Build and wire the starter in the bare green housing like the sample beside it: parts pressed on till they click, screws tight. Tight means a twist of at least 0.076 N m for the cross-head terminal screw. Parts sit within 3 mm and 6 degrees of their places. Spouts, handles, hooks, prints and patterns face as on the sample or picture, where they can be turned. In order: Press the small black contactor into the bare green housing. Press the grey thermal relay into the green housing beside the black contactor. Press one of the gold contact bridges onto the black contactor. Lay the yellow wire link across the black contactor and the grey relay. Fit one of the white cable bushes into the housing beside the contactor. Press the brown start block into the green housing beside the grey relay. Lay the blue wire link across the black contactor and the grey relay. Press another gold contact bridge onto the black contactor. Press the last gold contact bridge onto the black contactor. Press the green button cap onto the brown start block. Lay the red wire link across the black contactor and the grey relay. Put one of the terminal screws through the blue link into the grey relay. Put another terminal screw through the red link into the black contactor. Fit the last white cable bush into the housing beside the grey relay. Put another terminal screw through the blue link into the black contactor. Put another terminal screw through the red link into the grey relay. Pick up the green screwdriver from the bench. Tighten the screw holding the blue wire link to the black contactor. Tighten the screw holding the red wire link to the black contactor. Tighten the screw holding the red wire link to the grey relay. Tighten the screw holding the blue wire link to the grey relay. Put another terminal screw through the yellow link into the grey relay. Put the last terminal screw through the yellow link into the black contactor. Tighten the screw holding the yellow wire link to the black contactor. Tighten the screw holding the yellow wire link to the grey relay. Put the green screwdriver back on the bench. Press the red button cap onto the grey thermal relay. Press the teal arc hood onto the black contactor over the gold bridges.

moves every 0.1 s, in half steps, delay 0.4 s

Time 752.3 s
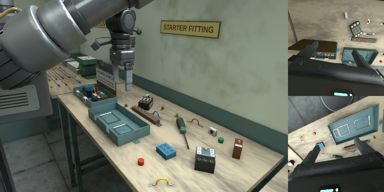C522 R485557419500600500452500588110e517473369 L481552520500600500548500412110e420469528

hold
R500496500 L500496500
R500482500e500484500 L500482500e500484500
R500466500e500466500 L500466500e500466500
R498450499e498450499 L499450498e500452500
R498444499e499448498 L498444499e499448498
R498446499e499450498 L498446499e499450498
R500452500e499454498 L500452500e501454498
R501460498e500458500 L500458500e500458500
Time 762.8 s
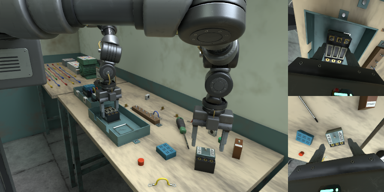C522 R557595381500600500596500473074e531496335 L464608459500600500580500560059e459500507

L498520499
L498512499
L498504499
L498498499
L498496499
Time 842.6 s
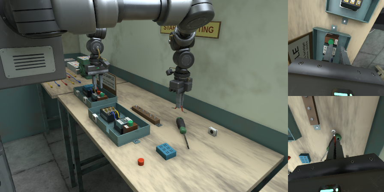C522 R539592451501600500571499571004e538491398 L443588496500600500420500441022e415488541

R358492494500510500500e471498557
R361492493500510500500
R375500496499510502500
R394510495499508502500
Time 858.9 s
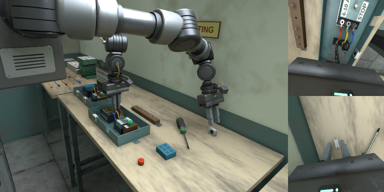C522 R580600429520594472418500443028e533508406 L473598455499600500420499440008e450500504

L500506500500502500500
L498510499
L498514499
L500514500
L501512498
L501508498
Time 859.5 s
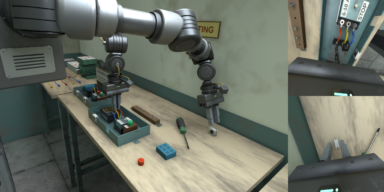C522 R580600429520594472418500443028e533508406 L473599455499600500420499441008e450501503

hold
hold
hold
L500500500500500500510
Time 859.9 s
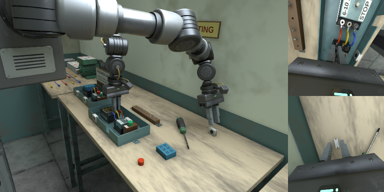C522 R580600429520594472418500443028e533508406 L473601455499600500420499441008e451503503

L500500500500500500505
hold
L500498500
R500506500500502500500 L499494502
R500520500 L499486502
R498532499499502502500 L506476514e499472506
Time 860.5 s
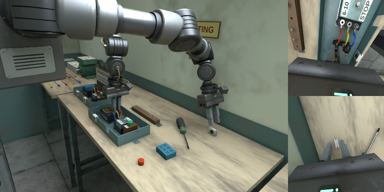C522 R580601429520594472418500443028e533508406 L473602455499600500420499441013e450503503

R498542499499502502500 L514468533
R499538502 L530466559
R500528500 L540466585
R499514502500500500472 L551468607
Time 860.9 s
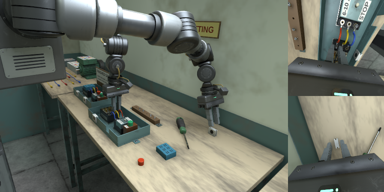C522 R580604429519594471417500444028e531512408 L473599456499600500420499441013e450501504

L556472619
L556478616
L551482604501500498500e485480519
L538486582
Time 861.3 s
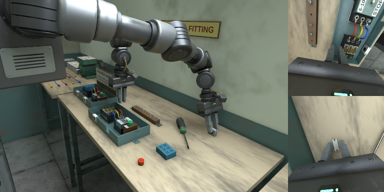C522 R580610429518594471417499445028e528517411 L481592471499600500420499441013e446494511

L528488558
L515494531
L507496513
hold
